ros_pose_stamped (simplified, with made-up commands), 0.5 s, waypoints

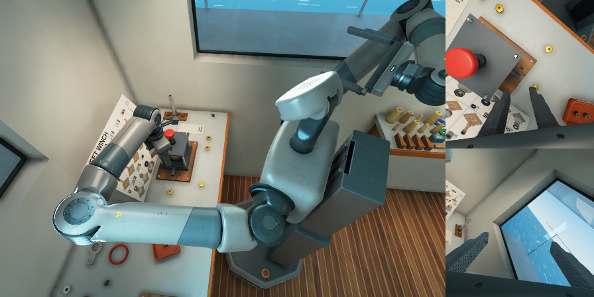R 55 -267 1406, 95 -29 -8, -17 -72 67, 128. L 523 112 1005, 0 0 -100, -92 38 0, 40. Base. Camera 86 430 1783, 26 -50 -82, -89 -45 0
right_pose: {position: {x: 0.0555, y: -0.2666, z: 1.4057}, orientation: {x: 0.717, y: 0.158, z: 0.590, w: 0.336}}
right_gripper: {position: 0.1280}
left_pose: {position: {x: 0.5234, y: 0.1119, z: 1.0049}, orientation: {x: 0.555, y: -0.832, z: 0.001, w: 0.000}}
left_gripper: {position: 0.0398}
base: {forward: 0.0000, left: 0.0000, turn_left: 0.000}

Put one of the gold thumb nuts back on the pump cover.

right_pose: {position: {x: 0.0555, y: -0.2663, z: 1.4060}, orientation: {x: 0.717, y: 0.158, z: 0.590, w: 0.336}}
left_pose: {position: {x: 0.5000, y: 0.1738, z: 0.8666}, orientation: {x: 0.809, y: -0.588, z: 0.000, w: 0.000}}
base: {forward: 0.0000, left: -0.0001, turn_left: 0.000}
